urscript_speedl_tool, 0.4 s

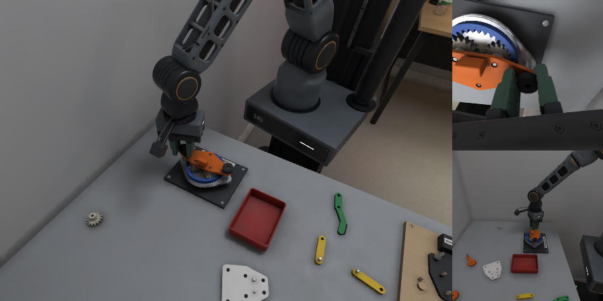R -78 489 452, 0 100 0, -99 0 14, 23. Base. Camera 566, 4 74 67, 100 -5 0

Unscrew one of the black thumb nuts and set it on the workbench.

speedl(in_tool([0.001, 0.001, 0.000, 0.01, 0.00, -2.09]), a=5)
rq_move(208)
set_base([0.000, 0.000, 0.000])
